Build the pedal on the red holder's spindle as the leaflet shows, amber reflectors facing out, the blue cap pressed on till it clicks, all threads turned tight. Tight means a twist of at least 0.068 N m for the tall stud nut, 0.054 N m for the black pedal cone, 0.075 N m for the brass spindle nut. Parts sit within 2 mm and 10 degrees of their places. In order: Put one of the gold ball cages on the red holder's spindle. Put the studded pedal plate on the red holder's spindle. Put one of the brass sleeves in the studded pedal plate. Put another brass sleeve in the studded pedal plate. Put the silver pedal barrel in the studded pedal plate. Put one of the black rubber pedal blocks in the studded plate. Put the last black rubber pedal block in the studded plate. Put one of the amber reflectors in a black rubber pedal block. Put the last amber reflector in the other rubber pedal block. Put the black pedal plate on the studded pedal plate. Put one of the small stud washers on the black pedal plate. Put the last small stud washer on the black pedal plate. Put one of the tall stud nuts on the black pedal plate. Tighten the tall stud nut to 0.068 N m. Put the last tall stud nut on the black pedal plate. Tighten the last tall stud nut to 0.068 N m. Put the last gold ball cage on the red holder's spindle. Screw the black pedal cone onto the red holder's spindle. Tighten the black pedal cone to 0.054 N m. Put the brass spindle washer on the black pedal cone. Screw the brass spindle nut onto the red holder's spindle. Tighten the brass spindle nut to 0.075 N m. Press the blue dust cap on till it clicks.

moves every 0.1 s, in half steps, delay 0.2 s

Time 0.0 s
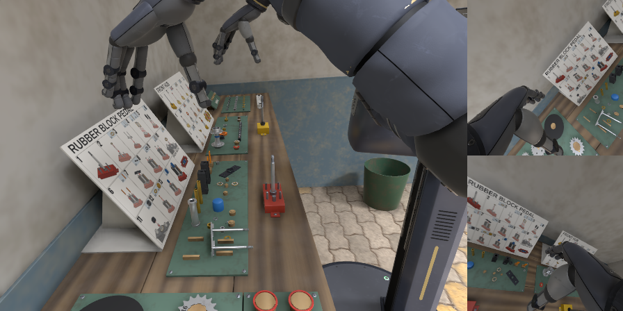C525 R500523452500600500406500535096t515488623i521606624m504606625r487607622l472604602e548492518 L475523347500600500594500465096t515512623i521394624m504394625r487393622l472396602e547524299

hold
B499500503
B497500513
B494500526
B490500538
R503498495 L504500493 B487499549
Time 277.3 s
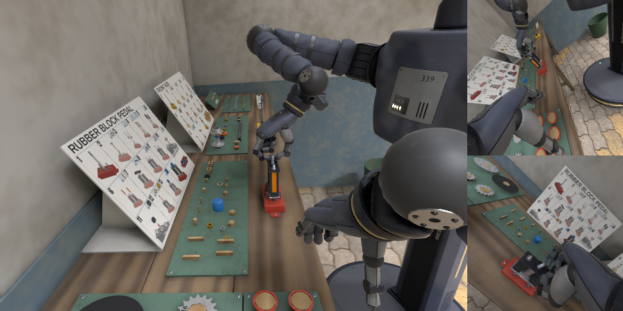C525 R521585417500600500401500490006t517532606i518562608m506543574r490540566l478539559e521513493 L534579322499600500521500402096t515512623i521394624m504394625r487393622l472396602e605566293

R499500535
R480500516
R463500498
R476500485
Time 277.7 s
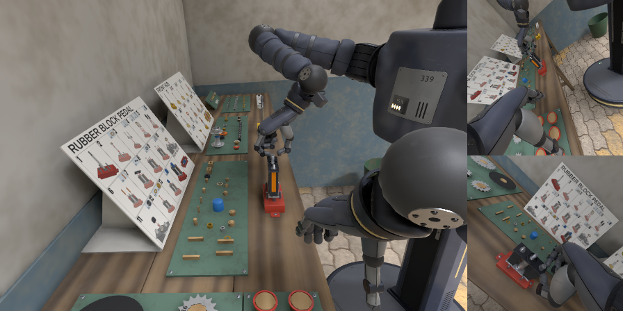C525 R521585424500600500401500490006t518532606i518562608m506543574r490540566l478539559e523514502 L534579323499600500521500402096t515512623i521394624m504394625r487393622l472396602e605566293

R500502474e490492468
R503500464
R502500459
R520500468t507500501
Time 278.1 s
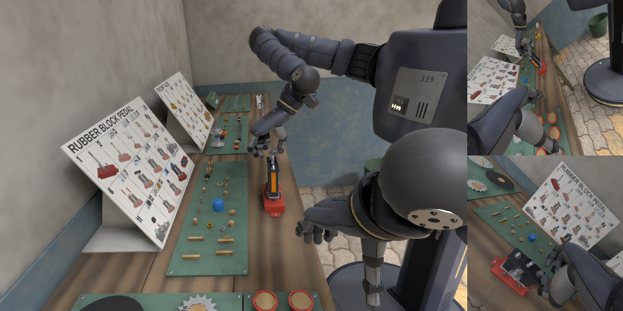C525 R517585422500600500400500490005t514532606i518562608m506543574r490540566l478539559e523514500 L534579323499600500521500402096t515512623i521394624m504394625r487393622l472396602e605565293

R536500480t512501500 L500504493
R522502507
R503500530t501500500
R498500541t499500500 L500496507
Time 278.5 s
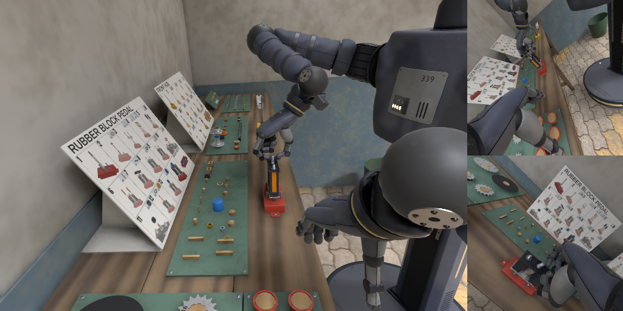C525 R522585417500600500401500490006t518532607i518562608m506543574r490540566l478539559e521513494 L534580322499600500521500402096t515512623i521394624m504394625r487393622l472396602e605566293

R499500535t498500500e513498536
R482500517e511496528
R463500498
R475500484
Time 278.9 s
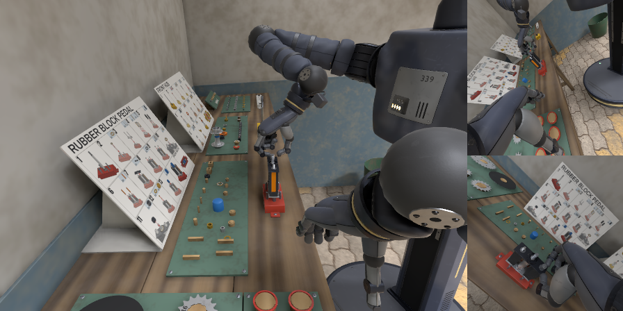C525 R522585424500600500401500490006t518532607i518562608m506543574r490540566l478539559e523514500 L534579323499600500521500402096t515512623i521394624m504394625r487393622l472396602e605566293

R499500476
R505500465
R504500460t504500500
R520500468
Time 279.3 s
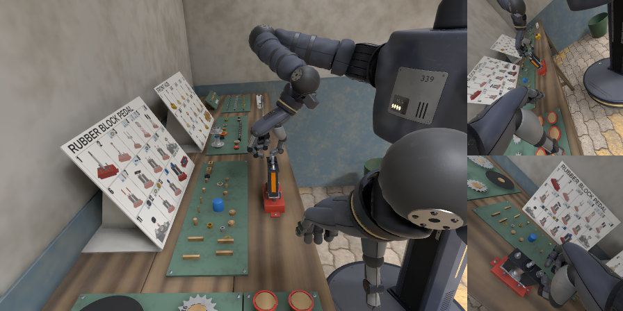C525 R517585422500600500400500490005t512533606i518562608m506543574r490540566l478539559e522514498 L534579323499600500520500402096t515512623i521394624m504394625r487393622l472396602e605566293

R537500478
R523502505t508501499e502490497 L500504493
R500500526t502500500e509494527
R487500528t499500500 L500496507
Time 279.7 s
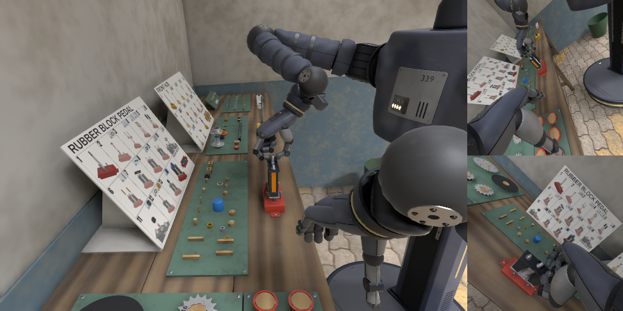C525 R522585417500600500401500490006t517532606i518562608m506543574r490540566l478539559e521513494 L534579322499600500521500402096t515512623i521394624m504394625r487393622l472396602e605566293

R485500512
R490500501
hold
hold
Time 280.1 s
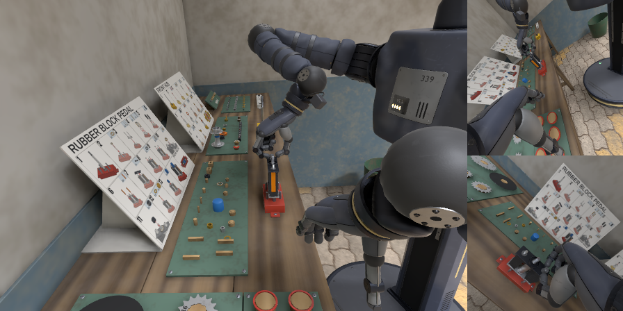C525 R520585421500600500401500490006t518532606i518562608m506543574r490540566l478539559e522513498 L534579323499600500521500402096t515512623i521394624m504394625r487393622l472396602e605566293

hold
hold
hold
R507500500
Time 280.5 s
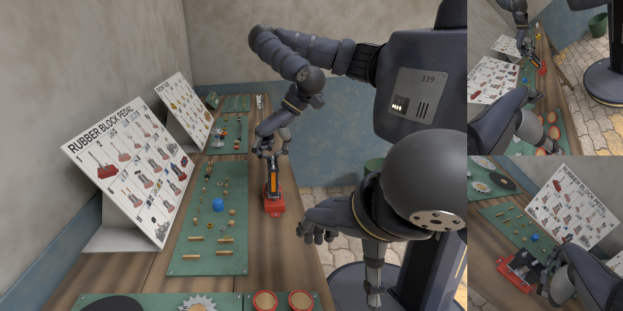C525 R520585421500600500401500490006t517532606i518562608m506543574r490540566l478539559e522513498 L534579323499600500521500402096t515512623i521394624m504394625r487393622l472396602e605566293

R512500503
R514500516
R506500525
R482500517
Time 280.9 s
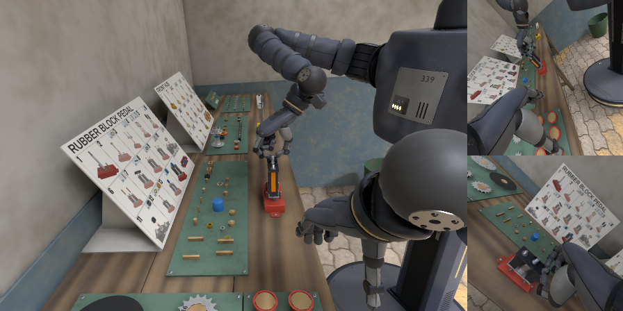C525 R521585421500600500401500490006t517532606i518562608m506543574r490540566l478539559e522513498 L534579323499600500521500402096t515512623i521394624m504394625r487393622l472396602e605566293

R464500501
R476500485
R498500473
R503498464e488490459
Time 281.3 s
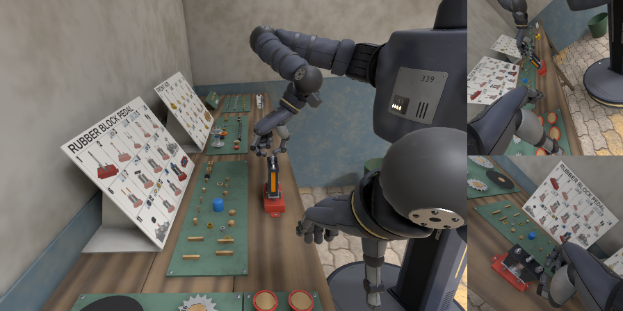C525 R518585424500600500401500490006t517532606i518562608m506543574r490540566l478539559e523514502 L534579323499600500521500402096t515512623i521394624m504394625r487393622l472396602e605566293

R504498460t504500501
R520498468
R540500478 L501504491
R525500497t511501499
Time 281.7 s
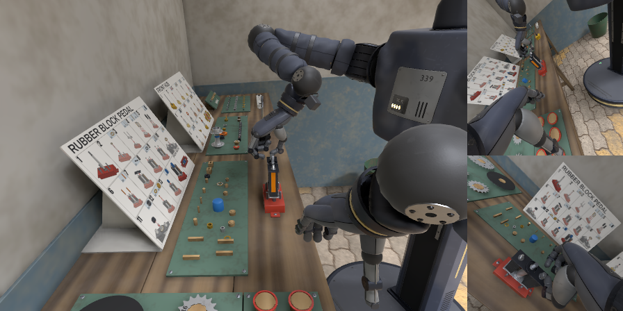C525 R518585420500600500400500491005t506533606i518562608m506543574r490540566l478539559e521513495 L534579324499600499520499402096t515512623i521394624m504394625r487393622l472396602e605566293

R504500524t503500499
R498500541t500500499 L499496506
R499500539t499500500
R480502521e512498526 L499500502
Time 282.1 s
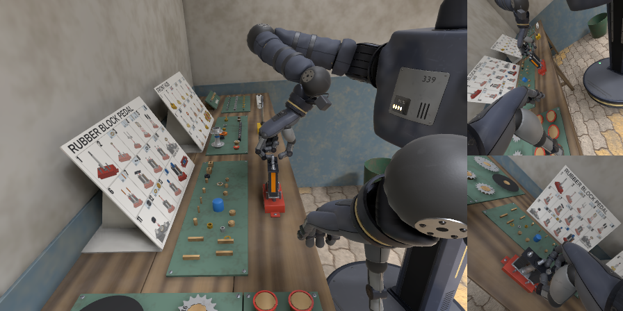C525 R522585420500600500401500490005t519533606i518563608m506543574r490540566l478539559e522514498 L534579322499600500521500402096t515512623i521394624m504394625r487393622l472396602e605565293

R463500498
R477498481
R500500474
R504500467
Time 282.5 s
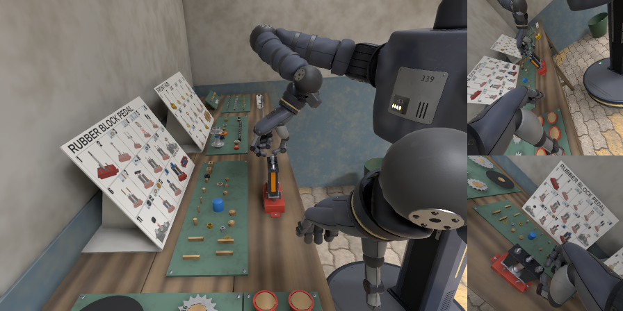C525 R517585423500600500401500490005t517532606i518562608m506543574r490540566l478539559e523514501 L534579322499600500521500402096t515512623i521394624m504394625r487393622l472396602e605566293

R504500460
R518500467
R532502482t508501500 L501504491
R523502512
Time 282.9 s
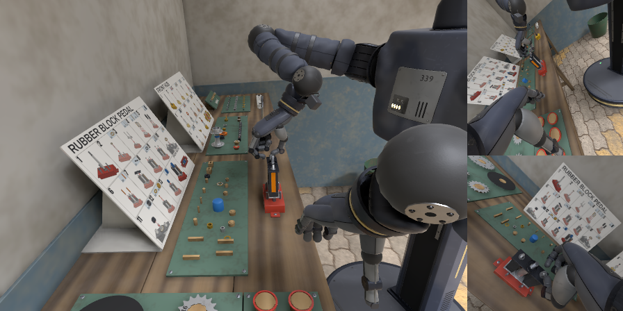C525 R518585420500600500401500490006t511532607i518562608m506543574r490540566l478539559e522514496 L534579324499600499520500402096t515512623i521394624m504394625r487393622l472396602e605566293

R508500533t501500500e510496530 L501496506
R502498539t499500500i500496499 L501496506
R500500533
R480502516
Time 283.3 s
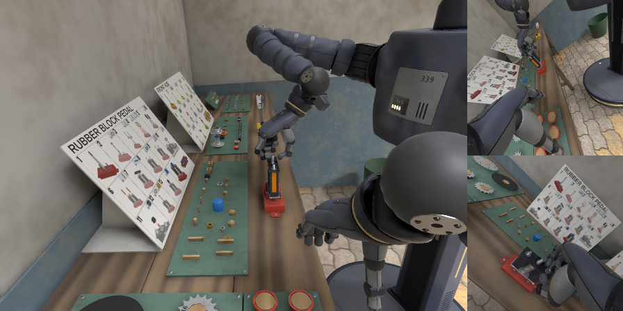C525 R522585421500600500401500490006t519532607i518563608m506543574r490540566l478539559e522513498 L534579323499600500521500402096t515512623i521394624m504394625r487393622l472396602e605565293

R462500500
R476500485i500500499
R500500474i500501500
R503498464
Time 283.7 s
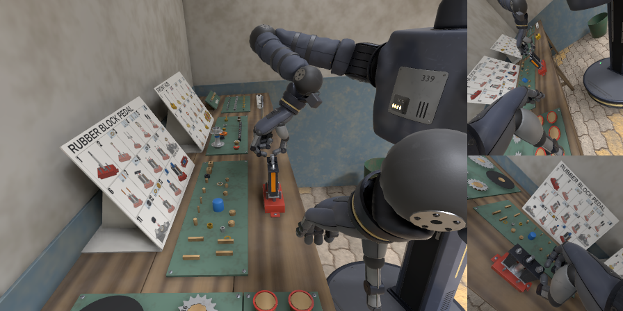C525 R517585424500600500401500490005t518532607i518561608m506543574r490540566l478539559e523514501 L534579322499600500521500402096t515512623i521394624m504394625r487393622l472396602e605565293

R502498459t504500500
R520500468t507500500e492490460
R539500479
R525500497t511501499
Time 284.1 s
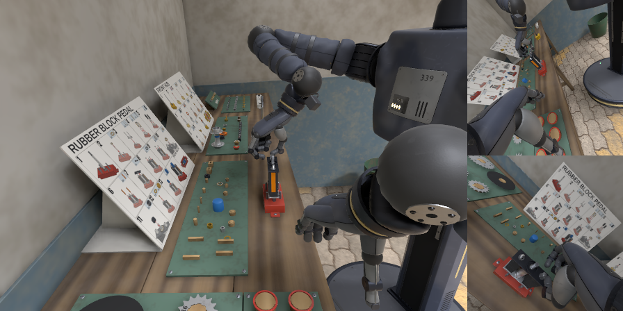C525 R517585420500600500400500490005t507532606i518562608m506543574r490540566l478539559e521514496 L534579324499600499520500402096t515512623i521394624m504394625r487393622l472396602e605565293

R504500524t503500500i500499500 L502500497
R499500539t501500500 L501498506
R498500537t499500500
R481500519t499500500i500498499 L499500502
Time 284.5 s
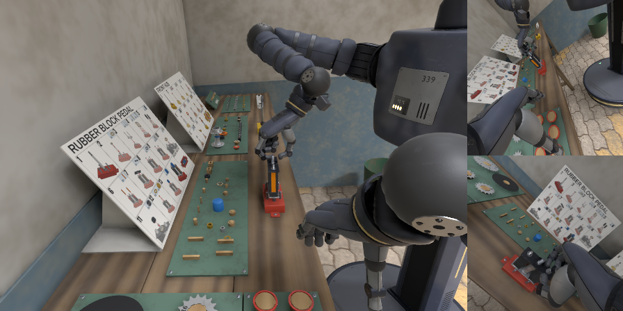C525 R522585420500600500401500490006t519532606i518563608m506543574r490540566l478539559e522513498 L534579322499600500521500402096t515512623i521394624m504394625r487393622l472396602e605565293

R462500500
R476500482 L499500497
R500500474
R505498465e489490458
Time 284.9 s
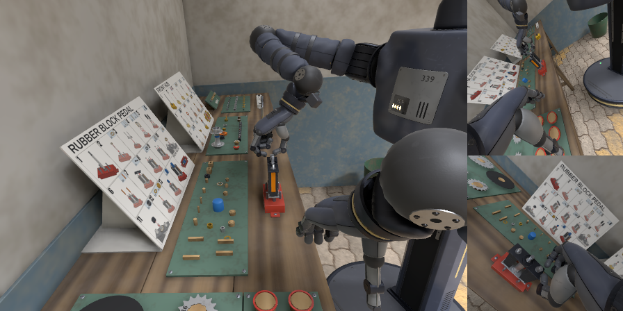C525 R517585423500600500401500490005t517532606i518562608m506543574r490540566l478539559e523515501 L534579322499600500521500402096t515512623i521394624m504394625r487393622l472396602e605566293

R504498460e489490453
R521498466
R540500478 L501504491
R527500498t512501500
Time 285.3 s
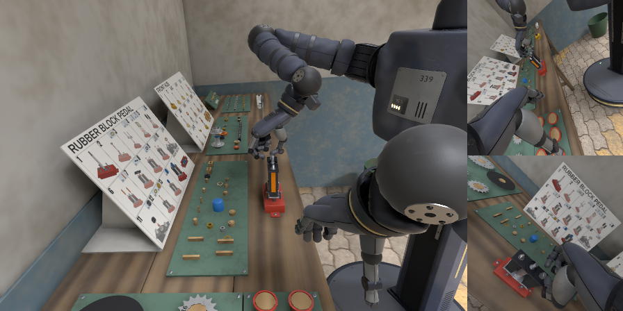C525 R518585420500600500400500491005t506532606i518562608m506543574r490540566l478539559e521513495 L534579324499600499520499402096t515512623i521394624m504394625r487393622l472396602e605565293

R504500524t503500500
R498500537 L500498507
R498500537t499500500 L499498506
R482502529
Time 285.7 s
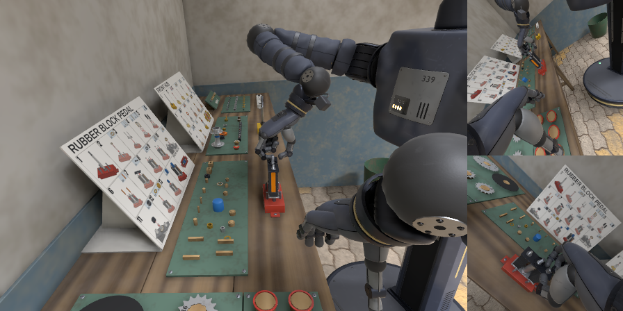C525 R522585420500600499401500489006t519532606i518562608m506543574r490540566l478539559e522514497 L534579322499600500521500402096t515512623i521394624m504394625r487393622l472396602e606566293

R464498508e508498521 L500498504
R477500488e499492490
R501500472 L500500496
R513500480
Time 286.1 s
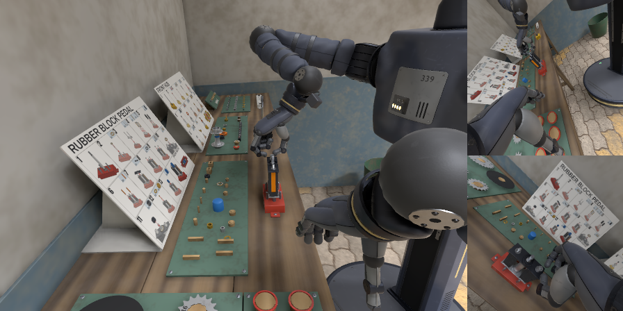C525 R518585424500600500401500490005t518532606i518562608m506543574r490540566l478539559e524514502 L534579323499600500521500402096t515512623i521394624m504394625r487393622l472396602e605566293

R516498489
R514498492t506500501
Rt504500500 L501502498
Rt501500500
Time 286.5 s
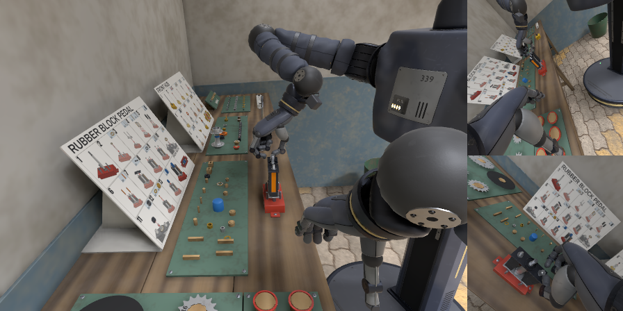C525 R519585421500600500401500490005t516532606i518562608m506543574r490540566l478539559e522513498 L534579323499600500520500402096t515512623i521394624m504394625r487393622l472396602e605565293

Rt499500500
hold
hold
R498500499500468500500i500501500
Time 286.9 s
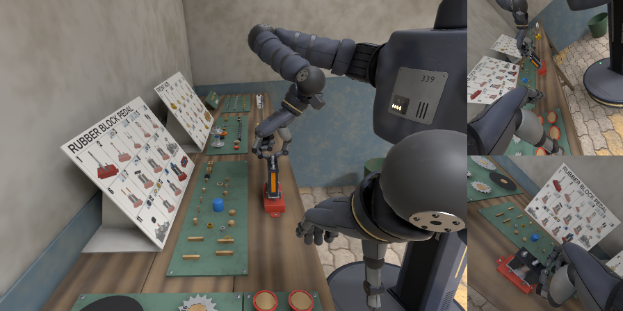C525 R520585421500600500401500490005t518532606i518562608m506543574r490540566l478539559e522513498 L534579322499600500521500402096t515512623i521394624m504394625r487393622l472396602e605566293

R498500499500438500500
R499498502500426500500e533508579
R499496502500430500500
R498496499499456502500
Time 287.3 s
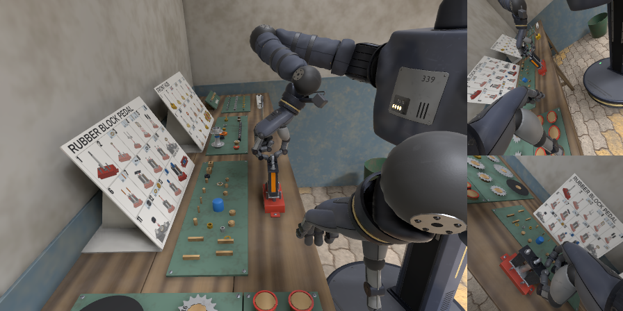C525 R519585420500600500405500468006t517532607i518562608m506543574r490540566l478539559e524515505 L534579322499600500521500402096t515512623i521394624m504394625r487393622l472396602e605566293

R501498498497484501500
R501500498498496499500
Rt500504500i500496500
Rt500505500i500495500
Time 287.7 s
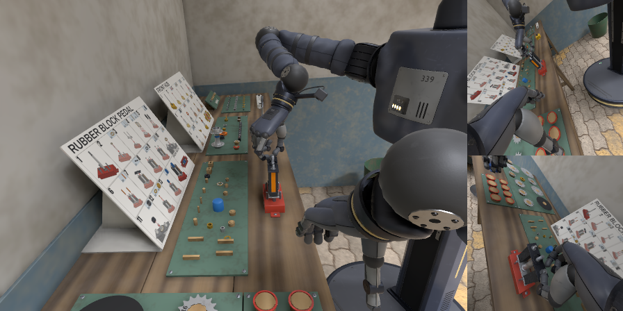C525 R519585420500600500421500438006t517532607i518563608m506543574r490540566l478539559e529516514 L534579323499600500521500402096t515512623i521394624m504394625r487393622l472396602e605566293

hold
Rt500498500i501495500
Ri500495500
Rt500498499i500499500
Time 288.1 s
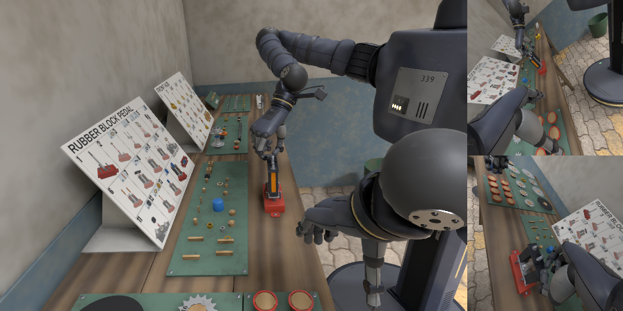C525 R519585421500600500422500438001t517535607i518558608m506543574r490540566l478539559e529516514 L534579323499600500521500402096t515512623i521394624m504394625r487393622l472396602e605566293

Rt501507496i501495496m500500499r500500499l501500499
Rt501515492i502490492m500500497r500500497l501500497
R502500501500504500500t502517491i503485490
R502500501500522500500m500500497r500500497
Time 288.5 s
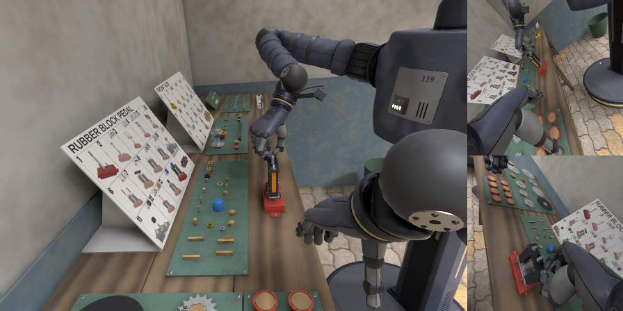C525 R519585420500600500422500438000t518534606i519556607m506543573r490540565l479539559e529516514 L534579322499600500521500402096t515512623i521394624m504394625r487393622l472396602e605566293

R502500501500540500500t502517491i503484490m500500497r500500497l501501497
R500500500502548501500t502517490m500500497e476488452
R500502500502550501500i503484489m500500497r500500497
R500502500500552500500m500500497r500501497l500500498
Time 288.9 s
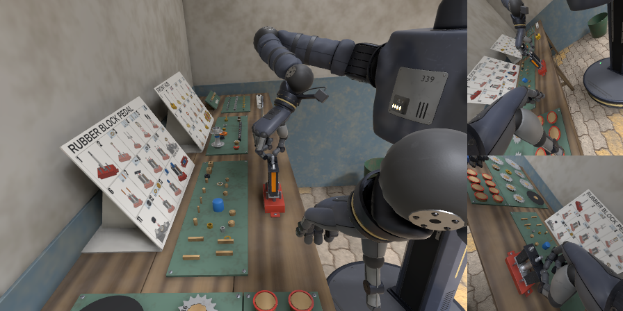C525 R519584421500600500409500459000t516535606i520556608m506543569r490540561l479540555e526515508 L534579323499600500521500402096t515512623i521394624m504394625r487393622l472396602e605566293

R502502501500552500500e479490442
R502502501501550498500t505517490m500500497r500501497l500500498
R502502501503548499500
R502502501502530501500
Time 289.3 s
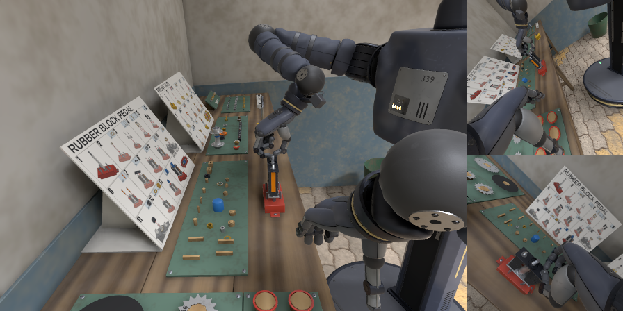C525 R520584421500600499400500492000t515535606i519556608m507543566r490541558l479540553e522514499 L534579322499600500521500402096t515512623i521394624m504394625r487393622l472396602e605566293

R500502500500510500500t504513493i503487492m500501499r500501499l500501500
R499502502501500498500t502505498i501495498m500501500r500501500
R499502502501492498500t500499500i500501500m500500501r500500501l500500501
R500502500500476500500t500498500i500502500
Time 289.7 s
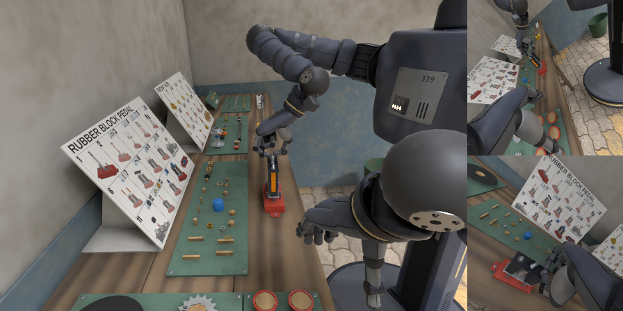C525 R520584421500600500400500510000t515535606i519556608m507544564r490542557l479541552e520513492 L534579323499600500521500402096t515512623i521394624m504394625r487393622l472396602e605566293

R500502500500464500500t500496502i499504500l500499500e511496540
R499500502500474500500t500496501i499504500
Rt500497500
R501500498500498500500t501500499i500503500m500500503r500500502l501500502
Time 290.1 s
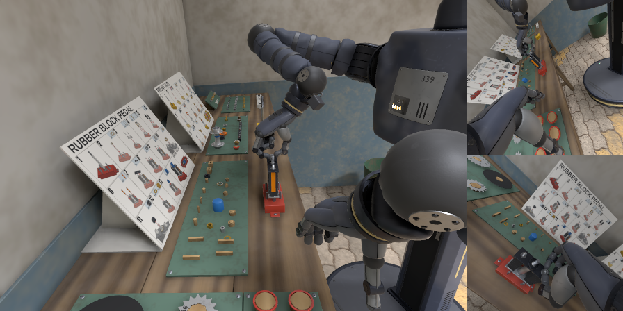C525 R519585421500600500400500491005t515531607i518559608m507544565r490541558l478540552e522513497 L534579323499600500521500402096t515512623i521394624m504394625r487393622l472396602e605566293

Rt502501499m500500506r500498503l501499503
Rm500500506r500499506l501499505
Rm500500505l500499503
R499500502500484500500m500500504
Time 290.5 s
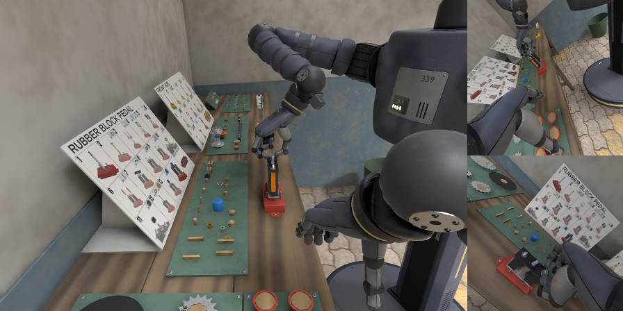C525 R520585421500600500401500490007t516531606i518562608m507543569r491540560l479539554e522513497 L534579322499600500521500402096t515512623i521394624m504394625r487393622l472396602e605566293

R500500500500456500500r500500502l500500502
R500498500498454499500r500500502
R499498502498476499500
Rl500501501
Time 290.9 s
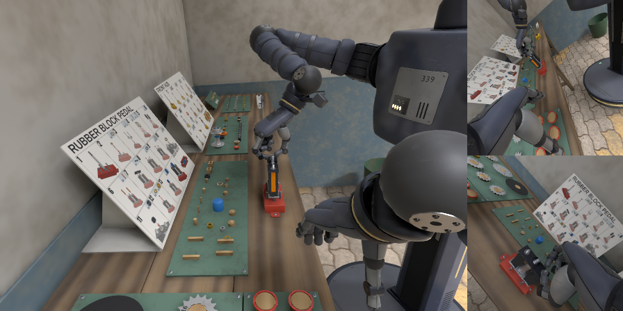C525 R519585421500600500405500467007t517531606i518562608m507543574r491540565l479538558e525514505 L534579322499600500521500402096t515512623i521394624m504394625r487393622l472396602e605566293

hold
Rt501505500i501495500
R502500501499500502500
Ri500495500
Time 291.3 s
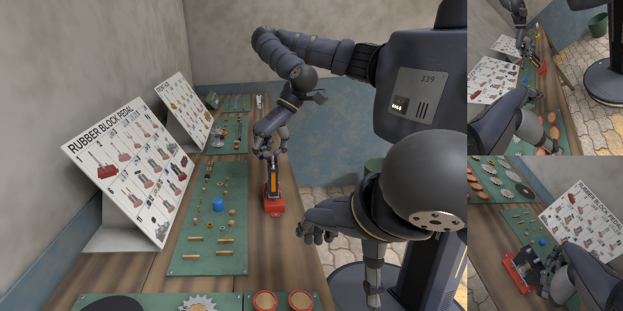C525 R519585420500600500406500465006t517532606i518562608m507543574r491540566l479539559e525515506 L534579322499600500521500402096t515512623i521394624m504394625r487393622l472396602e605566293

Rt500498500i500495500
Rt500500499i500497498
Rt501508495i502491494m500500498r500500498l500500498
Rt502516491i503487490m500500497r500500497
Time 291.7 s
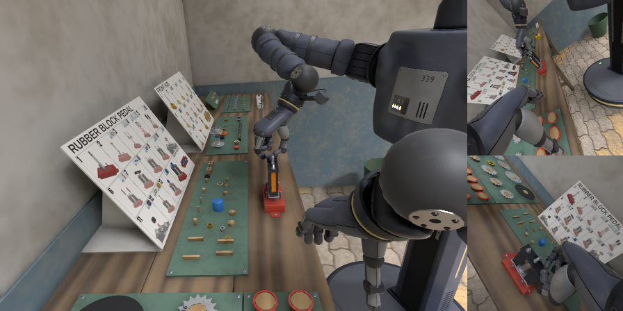C525 R519585421500600500406500465002t518533606i519556608m507543574r491540566l479539559e525515506 L534579322499600500521500402096t515512623i521394624m504394625r487393622l472396602e605566293

Rt502517491i503486491m500500497l501500497
R500500500500510500500t502516491m500500497r500500497
R500500500501532498500t501511494i502490494m500500497r500500497l501501498e487490464
R502500501501546498500t501509496i501492496m500500497l501501498
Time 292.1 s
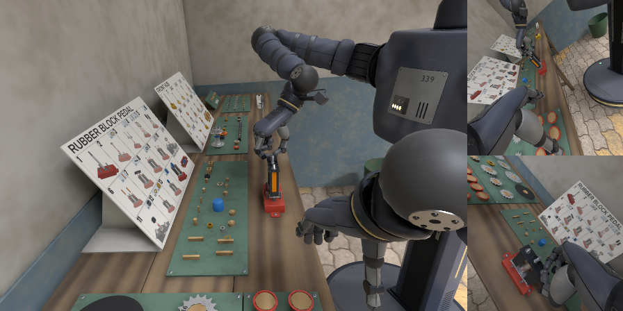C525 R519585421500600500405500468000t517535606i519556608m507543571r491540562l479539556e525515505 L534579323499600500521500402096t515512623i521394624m504394625r487393622l472396602e605566293

R502500501500550500500t501508496m500500497r499500497l500500498
R502500501500550500500t502508496m500500497l500500498
R502500501502550501500t503509496i502492496m500500497r500501497l500500498e485494441
R502502501502550501500t503508496m500500497l500501498
